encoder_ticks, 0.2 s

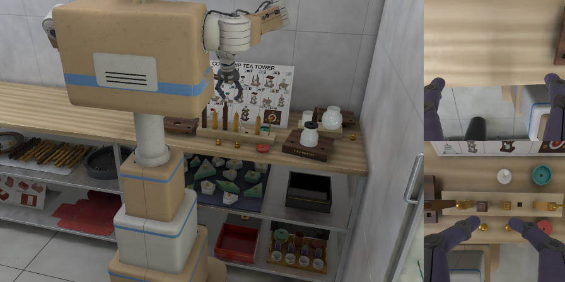R joints 92 22 -112 102 -66 -18 -100, 431 -190 211, 28 -1 -96, -4 -100 0, 36, tips 0 -27 146, 0 26 146. L joints 25 5 -2 90 12 -116 79, 428 310 182, 0 0 -100, 0 -100 0, 126, tips 0 75 146, 0 -74 147. Torso joints 646. Base. Camera -1037 -491 838, 84 22 -49, 25 -97 0
3100,2300,775,3204,1292,1839,915,36,0,-27,146,0,26,146,2338,2103,2021,3074,2190,731,2945,126,0,75,146,0,-74,147,646,0,0,2048

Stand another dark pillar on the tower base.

3101,2259,788,3181,1279,1864,926,36,0,-27,146,0,27,146,2337,2103,2021,3075,2190,731,2945,126,0,75,146,0,-74,147,646,0,0,2048
